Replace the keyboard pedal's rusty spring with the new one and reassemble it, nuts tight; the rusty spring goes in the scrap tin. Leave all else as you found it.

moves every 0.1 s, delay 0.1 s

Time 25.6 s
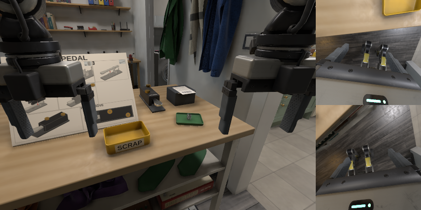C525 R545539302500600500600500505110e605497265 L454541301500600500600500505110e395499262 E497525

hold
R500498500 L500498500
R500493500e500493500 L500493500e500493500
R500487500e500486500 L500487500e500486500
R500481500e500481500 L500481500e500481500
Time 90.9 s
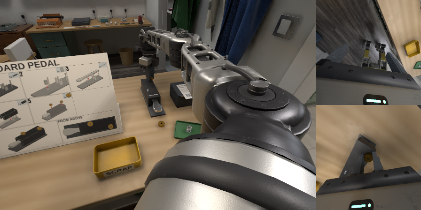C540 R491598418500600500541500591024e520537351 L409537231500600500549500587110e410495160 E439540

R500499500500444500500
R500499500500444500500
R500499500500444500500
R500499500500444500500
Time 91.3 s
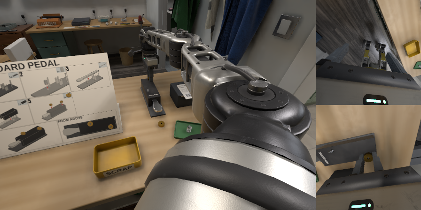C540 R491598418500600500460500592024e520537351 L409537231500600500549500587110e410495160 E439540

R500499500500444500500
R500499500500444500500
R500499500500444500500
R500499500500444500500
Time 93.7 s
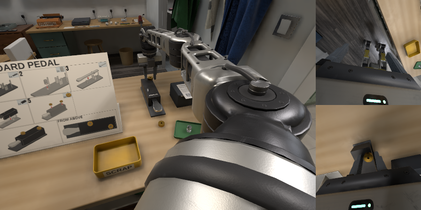C540 R491597418500600500597500523035e520536351 L409537231500600500549500587110e410495160 E439540

R500501500500523500500
R500500500500544500500
R500500500500554500500
R500500500500555500500
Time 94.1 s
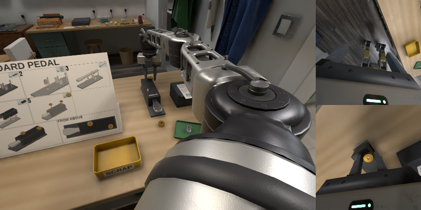C540 R492597418500600500598500480035e520536351 L409537231500600500549500587110e410495160 E439540

R500500500500556500500
R500500500500556500500
R500500500500556500500
R500500500500556500500
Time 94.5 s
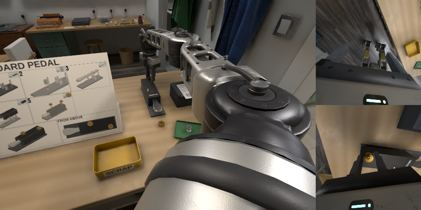C540 R492597418500600500542500409035e519537351 L409537231500600500549500587110e410495160 E439540

R500500500500555500500
R500500500500555500500
R499500500500556500500
R499500500500556500500
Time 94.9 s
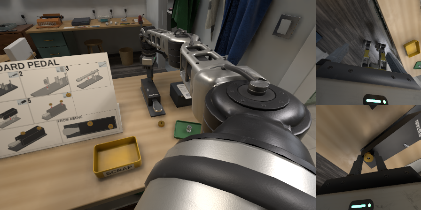C540 R491597418500600500462500407035e519537351 L409537231500600500549500587110e410495160 E439540

R500500500500556500500
R501500500500556500500
R501500500500556500500
R500500500500556500500e502496500
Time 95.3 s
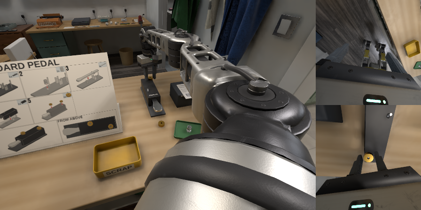C540 R492597418500600500410500456035e519537351 L409537231500600500549500587110e410495160 E439540

R500500500500556500500
R500499500500555500500
R500500500500555500500
R500500500500556500500
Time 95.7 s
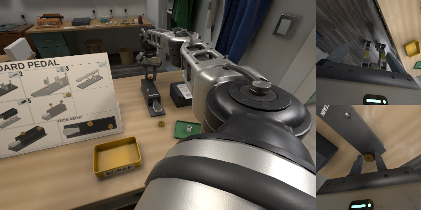C540 R491597418500600500407500536035e520536351 L409537231500600500549500587110e410495160 E439540

R500500500500556500500
R500500500500556500500
R500500500499556500500
R500500500499556500500
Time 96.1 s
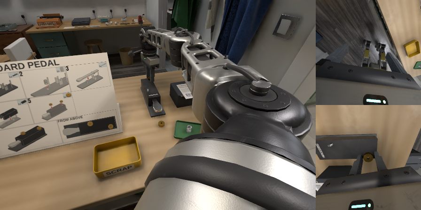C540 R491597418500600500463499593035e520536351 L409537231500600500549500587110e410495160 E439540

R500500499500556500500
R500500499500555500500
R501500500500556500500
R500500500500552500500
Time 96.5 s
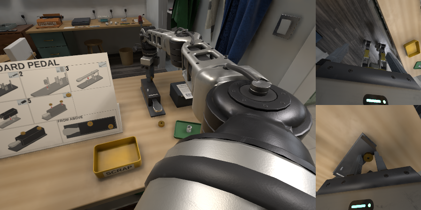C540 R492597418500600500553500585035e520536351 L409537231500600500549500587110e410495160 E439540

R500500500500533500500
hold
hold
R499500500500500500481
